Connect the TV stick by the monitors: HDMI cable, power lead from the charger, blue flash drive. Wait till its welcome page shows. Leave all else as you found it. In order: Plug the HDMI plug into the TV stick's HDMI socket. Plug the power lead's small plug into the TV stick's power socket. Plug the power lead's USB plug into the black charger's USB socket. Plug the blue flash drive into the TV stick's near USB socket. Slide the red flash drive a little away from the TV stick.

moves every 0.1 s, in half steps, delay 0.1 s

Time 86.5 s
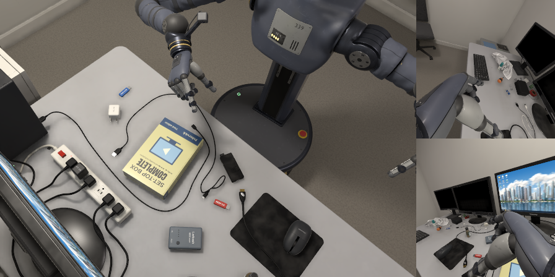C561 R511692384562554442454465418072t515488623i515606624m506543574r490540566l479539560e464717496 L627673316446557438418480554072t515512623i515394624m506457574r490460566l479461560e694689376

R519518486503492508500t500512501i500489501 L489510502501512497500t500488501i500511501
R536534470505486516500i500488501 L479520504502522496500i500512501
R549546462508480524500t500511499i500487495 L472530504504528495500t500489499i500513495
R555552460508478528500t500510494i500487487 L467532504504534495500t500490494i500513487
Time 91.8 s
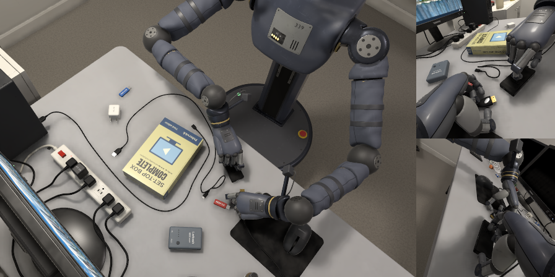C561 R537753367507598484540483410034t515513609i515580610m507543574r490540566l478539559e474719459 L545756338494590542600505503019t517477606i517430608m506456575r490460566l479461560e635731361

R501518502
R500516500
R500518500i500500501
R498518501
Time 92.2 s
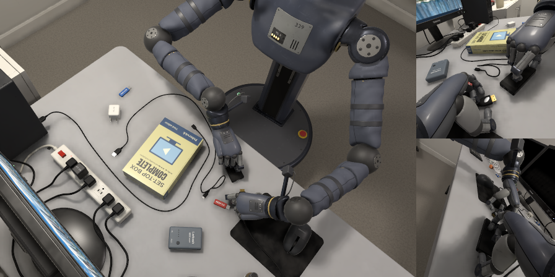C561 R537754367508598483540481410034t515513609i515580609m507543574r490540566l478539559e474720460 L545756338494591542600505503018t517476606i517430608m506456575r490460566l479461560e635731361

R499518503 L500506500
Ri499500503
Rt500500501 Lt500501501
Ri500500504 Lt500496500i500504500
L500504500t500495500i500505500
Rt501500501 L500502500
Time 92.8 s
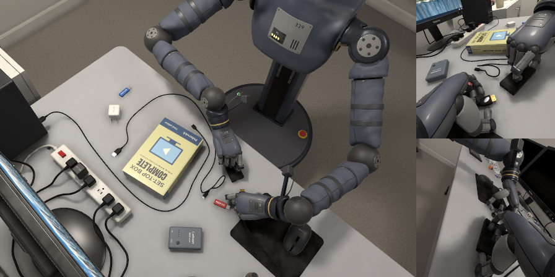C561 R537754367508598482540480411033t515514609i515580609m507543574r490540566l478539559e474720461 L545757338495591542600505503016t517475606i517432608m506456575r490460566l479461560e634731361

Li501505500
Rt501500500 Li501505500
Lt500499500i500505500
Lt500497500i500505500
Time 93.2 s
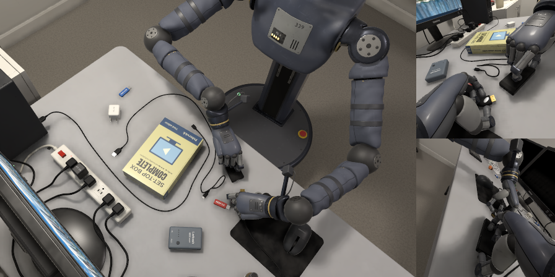C561 R537754367508598482540480411033t515514610i515580610m507543574r490540566l478539559e474720461 L545757339494590542600505503009t517471606i518437608m506457574r490460566l479461560e635731361

Rt500499500i499501504 Lt500496500i500503500
Lt500499500i500502499
L499500498500496500500t500496498i501505497m500500497r500499498l500500498
L500490504499488498500t501493496i502509495r500500497
L503478512499478498500t501492496m500500497r500500497l501500497
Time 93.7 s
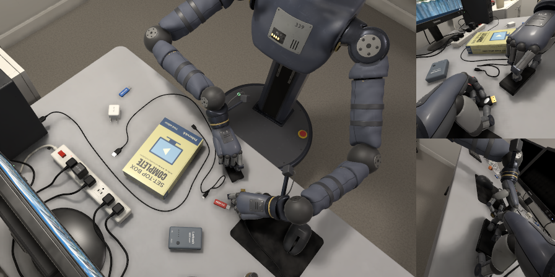C561 R537754367508598481540480411034t516513610i515580611m507543574r490540566l478539559e474720461 L545756339494591542600505505007t517469606i518439608m506457573r490460565l479461559e636731361

Ri500502503 L504484514496472498500t501492497i502509496m500500497r500500497
L504500514496474498500t500496498i501507497m500500497r500500497l501500497
L500512514499480498500t500497498i501506498m500500497r500500497
Ri500503503 L497518514499486498500m500500497r500500497l500500498
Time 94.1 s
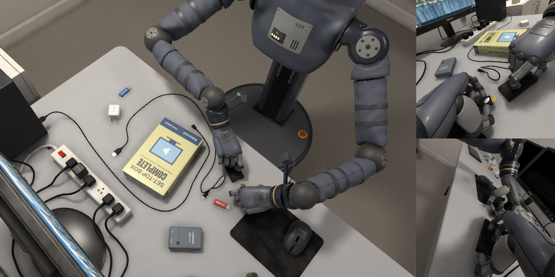C561 R537754367508598481540480411034t516513610i515580611m507543574r490540566l478539559e474720461 L546754342488592538597503524006t518469607i518439608m506457569r490460561l479461555e643733363

L498514508m500500497r500499497l500500498
Li500506497m500500497l500499498
hold
Ri499503502 Lm500499498r499499499l500499499
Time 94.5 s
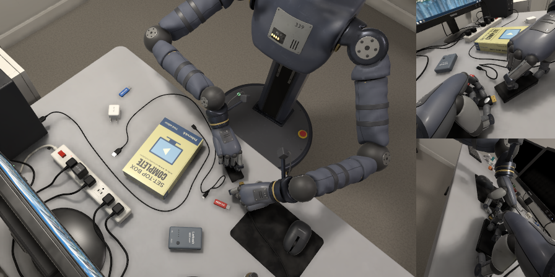C561 R537754367508598481540480411034t516513610i515580611m507543574r490540566l478539559e474720461 L545756344487592537596503528006t518469607i518439609m506456565r491459558l479460553e644734364

hold
hold
L498502497r500498499l500499499
Rt499500500
hold
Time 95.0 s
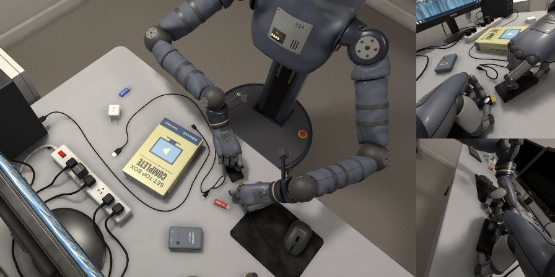C561 R537754367508598482540480411034t515513610i515581610m507543574r490540566l478539559e474720461 L545756344487592537596503528007t518469607i518439608m506455564r490457557l478458551e644734364

hold
L496502505497496499500t500494497i502509496m500500501r500500501l500500501
L493502511493494497500t501490495i503512493
L493502511494496499500t501489494i503513493m500500499r499500500
Rt501500500 L496502505t501488494i502514493r500500499l500500499
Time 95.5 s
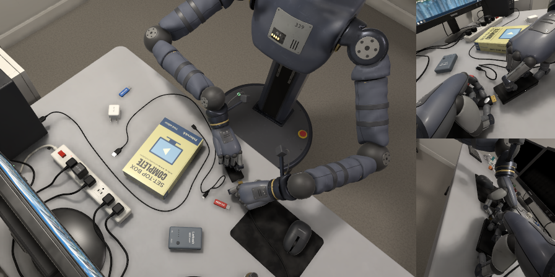C561 R537754367508598482540480411034t515513610i515581610m507543574r490540566l478539559e474720461 L544756345487593534595503530007t518469607i519439609m506455564r490457557l478458552e644734365

L498502501
Lt501486493i501515492
Ri499503504 L498500501i501515491
Lt502484491i500517489
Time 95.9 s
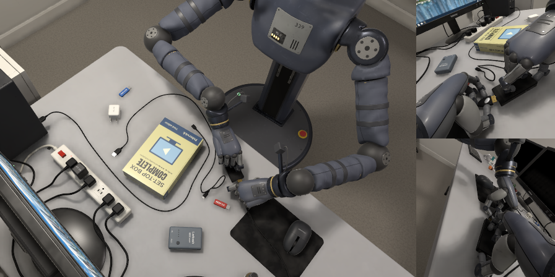C561 R537754367508598482540480411034t515513609i515580610m507543574r490540566l478539559e474720461 L544756346486593533595503530006t517469607i524440609m506455563r490457556l478458551e645734365

Lt503482490i496518488
L499500498t505482489
L498502497t504481489m500499500
L498504497t504483490i502518489m500499499r500499499
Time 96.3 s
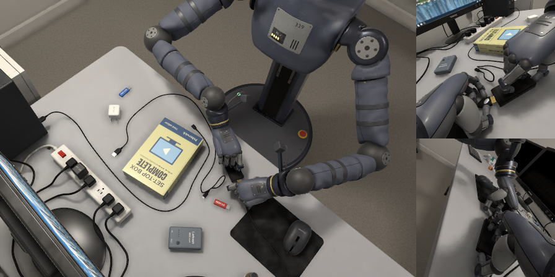C561 R537754367508598481540480411034t516513610i515580611m507543574r490540566l478539559e474720461 L544755346486593533595503530006t516469607i520439609m506455563r490457556l478458551e644734365

L498504497500498500500t504488493i501514492
Ri499503503 L496506498500494500500
L498506497502488499500
L499504498502486499500t503484491i502516491
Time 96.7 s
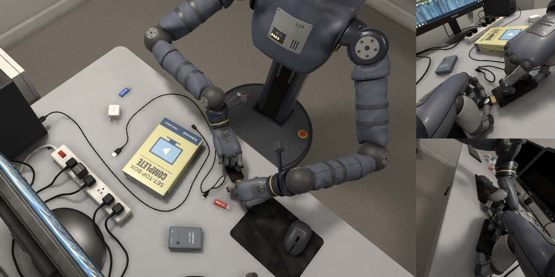C561 R537754367508598481540480411034t516513610i515580611m507543574r490540566l478539559e474720461 L543756346485593533595504532007t517469607i519439609m506455562r490456556l478458551e644734365

Ri499503502 L500504500500484500500t504482489i503518489
L501504502500480500500t504479488i502520487
L504504502500478500500t504477486i500522484
L504506502500482500500t505475484i504524483
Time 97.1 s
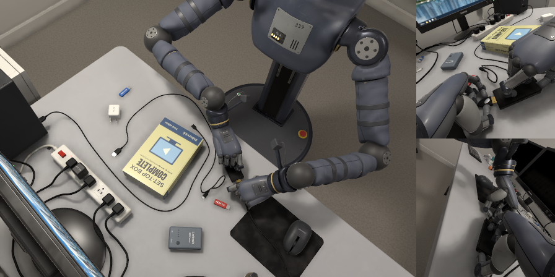C561 R537754367508598481540480411034t516513610i515581610m507543574r490540566l478539559e474720461 L544755346481593530589504546007t517469607i518439609m506455562r490456556l478458551e647736367

L499506503502500499500t505474482i506525482
L497506502501514497500
L498506504502504496500
L500506507503490493500
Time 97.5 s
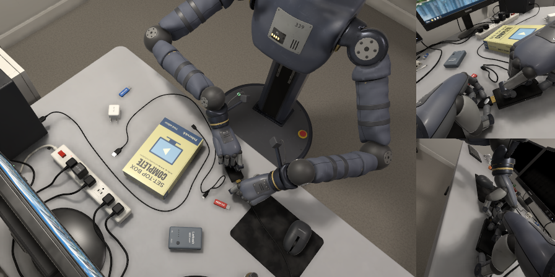C561 R537754367508598481540480411034t516513609i515581610m507543574r490540566l478539559e474720461 L544755346481594530589503545007t518469608i518439609m506455562r490456556l478458551e647735366

Rt499500500 L496506509502502496500
L492506510502518499500
Ri499503503 L493506511501508502500
L496506512500490500500
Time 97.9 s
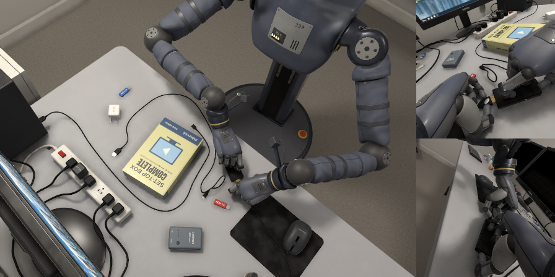C561 R537754367508598482540480411033t515513609i515580610m507543574r490540566l478539559e474720461 L544755347484594531590501544007t518469608i518439609m506455562r490456556l478458551e646735366

Ri499503504 L496506512502498496500
L492506510505512492500
L494508509505504492500
L496508512505492492500
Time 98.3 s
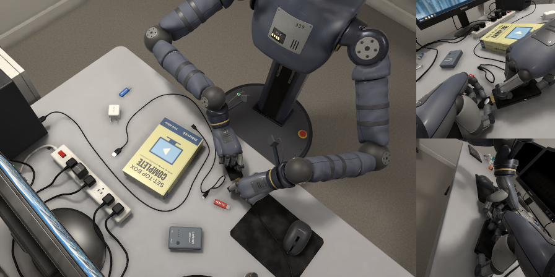C561 R537754368508598482540480411036t516512610i515582611m507543574r490540566l478539559e474720461 L543755348486594533590498543007t519469608i518439609m506455562r490456556l478458551e644735365

Rt499502499 L496506512502498496500i506524483
Ri500499502 L491506513499510503500
Rt499503499 L492508514498504508500
Rt499504499i500498502 L496508517498492508500
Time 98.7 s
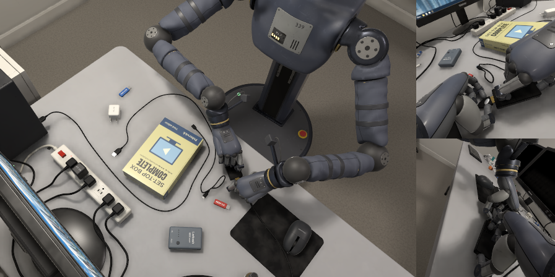C561 R537754368508598481540480411037t516511610i515583611m507543574r490540566l478539559e474720461 L543755349487594533590497544007t519469608i518439609m506455562r490456556l478458551e644735365

Rt499504499i500497502 L497506514499492506500e514506508
hold
Ri500496502 L496508512
Rt499505498i501496501
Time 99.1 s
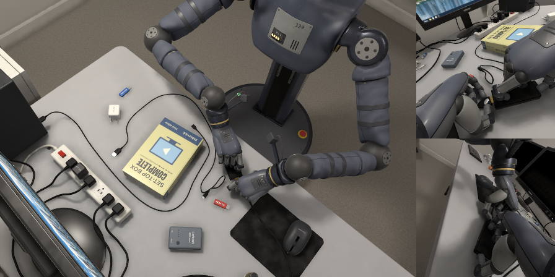C561 R537754368508598482540480411037t516512610i515583611m507543574r490540566l478539559e474720461 L543755349481594530588502548007t519468607i518439609m506455562r490456556l478458551e647735366

Ri501495501 L496508512502502499500t503474481i506526482
R501520497i501494501 L494508513504510495500
R500520496 L493508511505518492500i506526481
R501520494t499506498i501493501 L491508513505522492500
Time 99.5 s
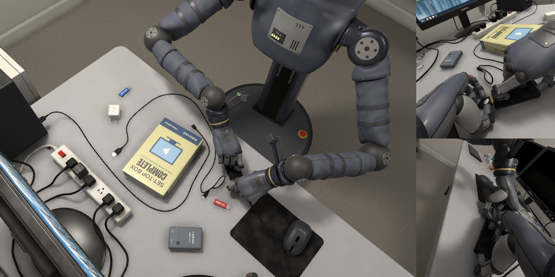C561 R537754368508598482540480411037t517512609i515584611m507543574r490540566l478539559e474720461 L543755349486594532590499543007t519468607i518439609m506455562r490456556l478458551e645734365

Ri501492501 L492508514506524494500
R501520494t498507498 L492508514503526498500
Ri501491501 L491508515501524502500
R503520493 L495508518500508504500
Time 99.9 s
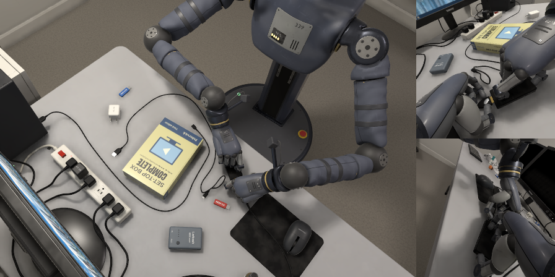C561 R537754368508598482540480410037t517511609i515583610m507543574r490540566l478539559e474720461 L542755349492594534595497530007t519468607i518439609m506455562r490456556l478458551e642733363

R502520492t499508498i501490501 L497508518501494506500
L496508519501502502500
Rt499509497 L490508518502516496500
Ri500492500 L489508516502516496500
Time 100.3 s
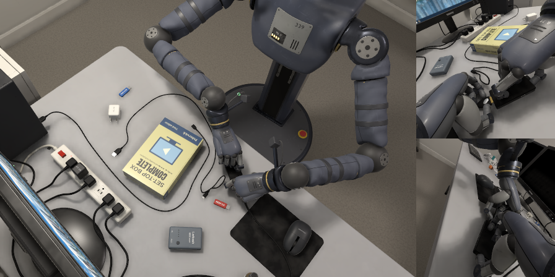C561 R537754367508598482540481410036t517511610i515580610m507543574r490540566l478539559e474720460 L542755349492594534596499527007t517468607i518438609m506455562r490456556l478458551e641733363

Rt499510497
Rt500510497
Rt500511496
Ri500494501 L493508516503500498500t504474482i506528480
R504520491 L497508518505492497500
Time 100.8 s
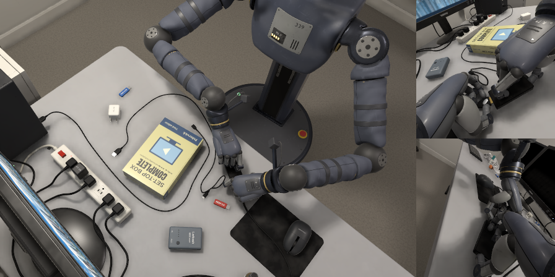C561 R537754368508598483540481410035t518511609i515579609m507543574r490540566l478539559e474720460 L542755350493594535597498526007t516468607i518438609m506455562r490456556l478458551e641733363

Rt500512496i500494502 L497508521504486495500
L496510519502494499500i506528479
R504520488 L494510520499506503500
Ri500495502 L495510522500504504500
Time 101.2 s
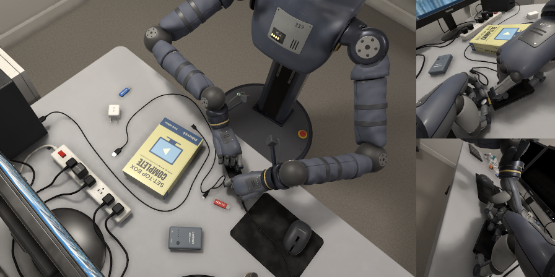C561 R537754367508598483540481410035t519511609i515579610m507543574r490540566l478539559e474720460 L542755351491594534595498531006t512467606i518437610m506455562r490456556l478458551e642733363

L496510519500496504500
R503520489i500497503 L496510519503500501500
Rt497512496i500498503 L492508521503510498500
R500520488t496512496i499500504 L489508521502512496500
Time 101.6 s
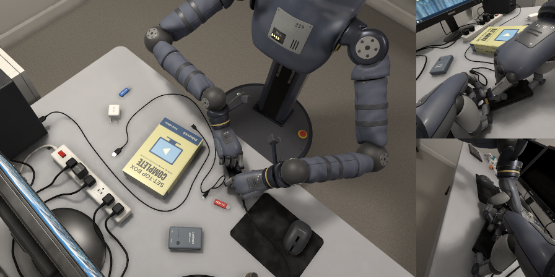C561 R538754367508598483540481410034t521512609i516577609m507543574r490540566l478539559e475720460 L542755351489594533595499532006t515467607i518437609m506455562r490456556l478458551e642734364

Rt495512496i499501504 L492508521503508498500
hold
Rt494513495i499502504
Ri499503504
Rt493513495i498504504 L493508519
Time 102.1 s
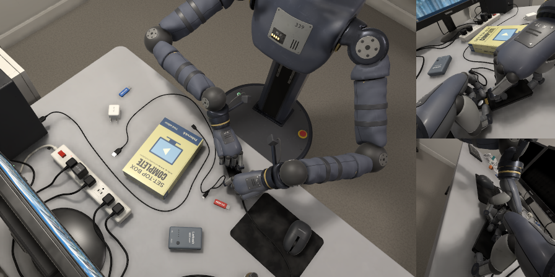C561 R538754367508598483540481410034t521512610i516577609m507543574r490540566l478539559e475720460 L542755351490594534595498531006t515467607i518437609m506455562r490456556l478458551e642734364

R500520493i499505504 L494506513
R501520494t493513495 L495504508
R501520494t492512495i498505505 L498502501502504499500
R501520497t493511495i499505505 L499502498t504483491i504519489
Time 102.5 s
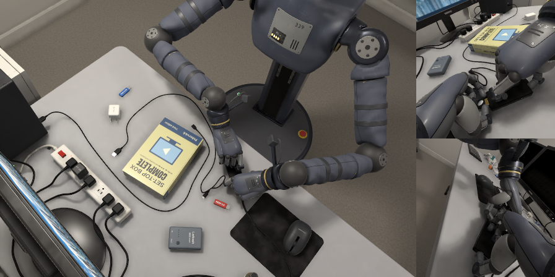C561 R538754368508598482539480410033t519514609i515579609m507543574r490540566l478539559e475720460 L542755351491593535595498530006t514467607i518437609m506455562r490456556l478458551e642733363

Ri499504504 L497502502t501497499i501504499
Rt496508496 Lt500501500i500499500
Rt497506497i499501503 Lt500502500i499497500
R501520494t497505497 Lt500504501i499495500
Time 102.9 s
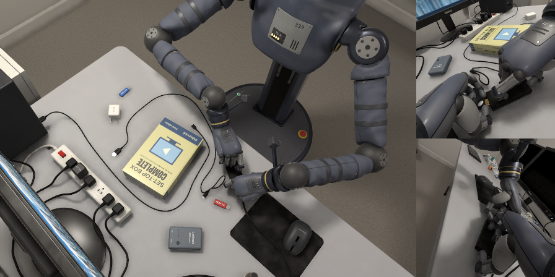C561 R538754368509598481539479410031t516518608i515583611m507543574r490540566l478539559e474721461 L542755350491593535595498530007t514468607i518438609m506455562r490456556l478458551e642733363

Rt497504498i499500503 Lt500505500i499493500m500501502r500501501l500501501
Rt498503498 Lt502504499m500502506r500501502l500500503
Ri500499503 Li499494500m500502507r500501505l500501504
Rt498503499 Lt502501500m500501507r500503505l502503504
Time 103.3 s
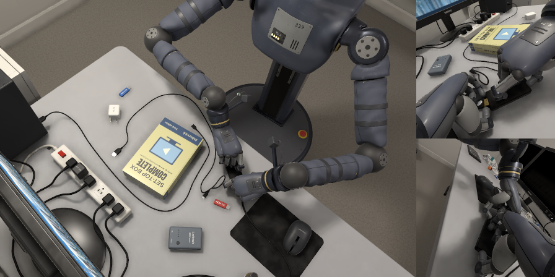C561 R538754367509598481539479410031t516517608i515582611m507543574r490540566l478539559e474721461 L542755350492593535595498530013t514473607i517434608m506456565r490457557l478459552e642733363

Rt498503499 Lm500500506r500502506l501502505
Rt499502499i500500502 Lt501500500
Lr500499503l500499503
Rt498502500 Li500498501m500500501r500500502
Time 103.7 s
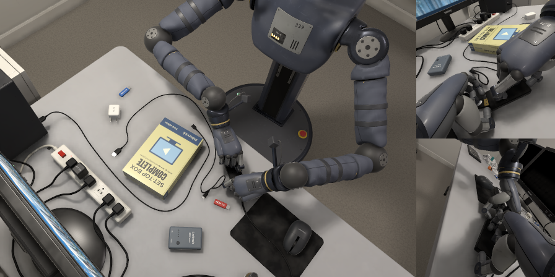C561 R538754367508598481539479410032t516515608i515581611m507543574r490540566l478539559e475720460 L542755350492593535595498530015t516474607i517432607m506457573r490460564l478461558e642733363

Rt498502500 Lm500500501l501500501
Ri500500502
Rt499501500 L496500498501504502500i500499501r500500501
R500520500507498503500t499501501 L499502487504510507500
L501504476505516508500
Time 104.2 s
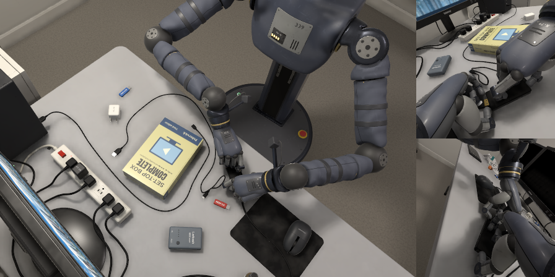C561 R538754367508598482540480410032t516515608i515581610m507543574r490540566l478539559e475720460 L542755349491593536596499527015t517474606i517431608m506457574r490460566l479461560e641733363

Rt499500501 L504506469505516508500i500501500
Rt498500501 L504506472505512508500
L503512482504508507500
L503514489502506503500i500501500
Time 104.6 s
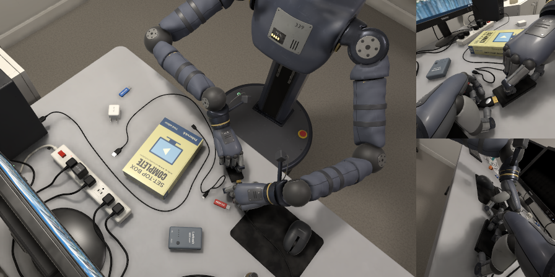C561 R538754367508598482540480411033t516514609i515581610m507543574r490540566l478539559e475720460 L543756344489591541598504517015t517474606i517432608m506457574r490460566l479461560e640733363

Rt499500500
hold
Rt500499500
hold
Lt499496501i501505500
hold
L499504498i500505500
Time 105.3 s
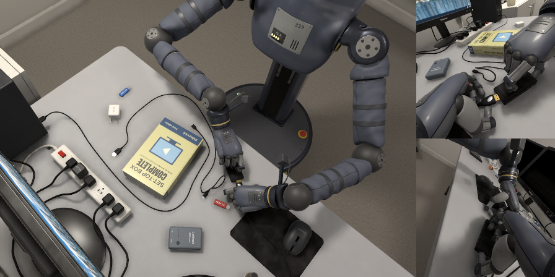C561 R538754367508598482540480411033t516514610i515581610m507543574r490540566l478539559e475720460 L543757344489591541599505516013t518473606i517433608m506457574r490460566l479461560e639733363

L499504498t499498500i500505500
Lt499498500i500505500
Lt500498500i501506500
Rt500499499 Lt500499499i501503498r500500499
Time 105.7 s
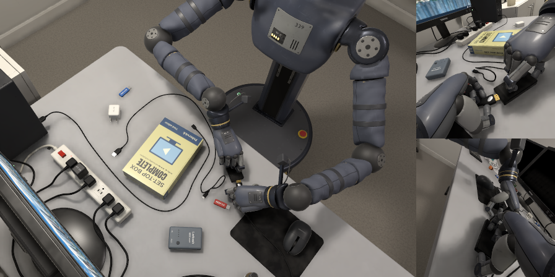C561 R538754367508598482540480411033t516514610i515581610m507543574r490540566l478539559e475720460 L543757344489591541599505516006t518469606i518440609m506457574r490460566l479461560e639733363

Ri500499503 Lt500495497i501506496m500500497r500500497l500500498
Lt500492496i501508495l500500497
Rt501499500 Lt500494497i501507496m500500497r500500497
Lt500493496i502509495m500500497r500500497l501500497
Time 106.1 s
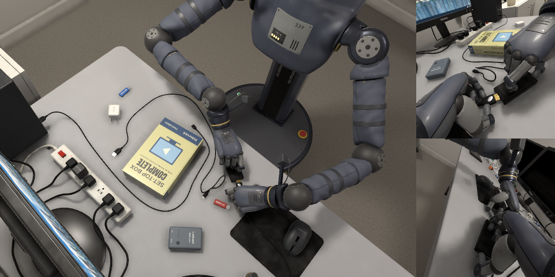C561 R538754367508598482540480411034t516513609i515580610m507543574r490540566l478539559e475720460 L543757344489591541599505516005t518469606i518440608m506457572r490460564l479461558e640733363

Rt500500501i500500503 L500502496499498498500t500492495i502510494m500500497
Rt499501501 L502500492496498498500m500500497r500500497l501499498
Rt498501500 L502498492495498496500t500493496i502509495m500500497l500500498
L500496493t499496498i501506497m500500497r499500497l500500498
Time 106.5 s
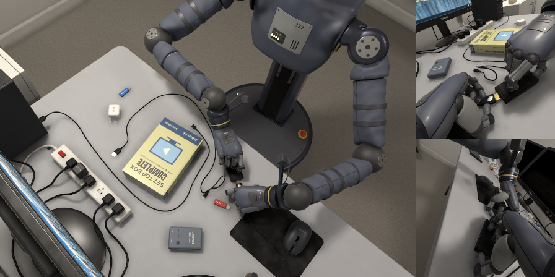C561 R538754367508598482540480411034t517513610i515580610m507543574r490540566l478539559e475720460 L543757343490591539598504517005t518468606i518440608m506457568r491460560l479460555e640733363

L500498496499498498500t499498498i501504497m500500497l500500498
Rt499500500 Lm500500497r500499498l500499498
Lm500499498
Ri500501502 Li501505498r500499499l500499499
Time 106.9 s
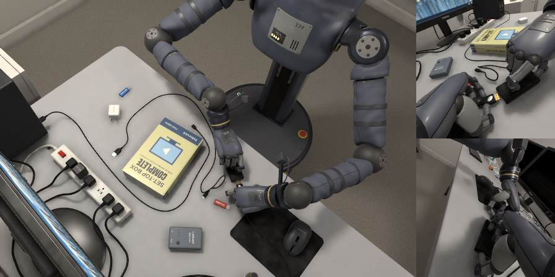C561 R538754367508598482540480411034t516513609i515580611m507543574r490540566l478539559e475720460 L543756342491592538598503518005t518468606i518439608m506457564r490459557l479460552e640732362

L500502500498498501500t500497498i501507497r499499499l500499499
Rt498500500 L504502502493492500500t500495497i501508496m500499500
L505504504492490498500t501494497i502510496r500498499
L501504506494494499500t501493497
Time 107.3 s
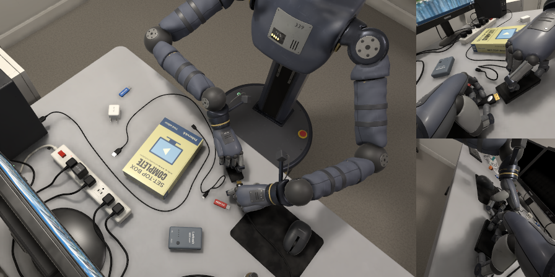C561 R538754367508598482540480411034t515513609i515581610m507543574r490540566l478539559e475720460 L544756343489593534597503522006t518468606i518440608m506455563r490458556l478459551e642732363

hold
L498500501
hold
L497498499t500492496i501510495
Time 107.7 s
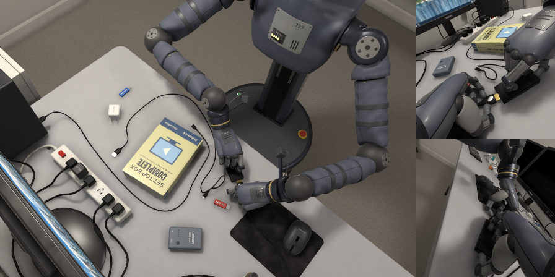C561 R538754367508598482540480411034t515513609i515580610m507543574r490540566l478539559e475720460 L544756344489594533597503523006t518468607i519440608m506455563r490457556l478459551e643733363

Lt501490494i502512493
L499500498t500492496i501509495m500500499l500499500
hold
Rt498501500 L497502499
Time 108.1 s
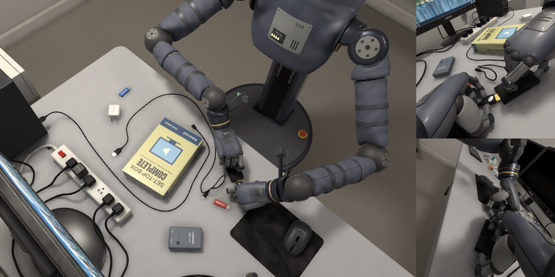C561 R538754367508598482540480411034t515513609i515581610m507543574r490540566l478539559e475720460 L544756344489594533597503523006t518468607i518440608m506455563r490457556l478458551e643733363

L496502498
L496504498500496500500
L497504499500492500500
L499502498500488500500
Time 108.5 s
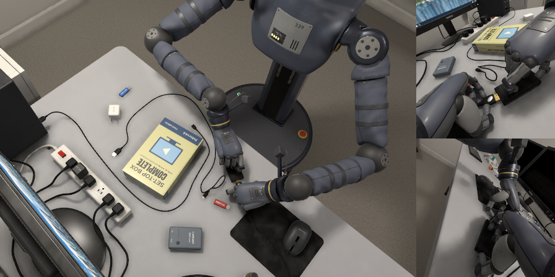C561 R538754367508598482540480411034t515514609i515581610m507543574r490540566l478539559e475720460 L543756344488594532597503526006t517468607i518440608m506455562r490457556l478458551e643733363

Ri500500503 L502502499500484500500i502510495
L503502501502482499500t502489494i502512493
L504502502502482499500t503487493i503514492
R500520500 L505502504500480500500t503486492i503515491
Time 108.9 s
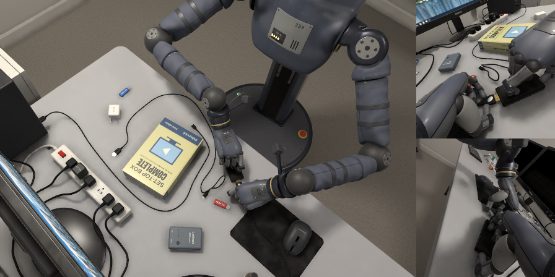C561 R538754367508598482540480411033t515514609i515580610m507543574r490540566l478539559e475720460 L544756344484594531593503538006t517468607i518440608m506455562r490457556l478458551e646734364

Rt499500499 L502502503500486500500t503484491i504517490
R500520500 L498502504500506500500t502482489i502519488
Rt500500499i500501503 L495502503502514499500
R500520500 L498502504502502496500
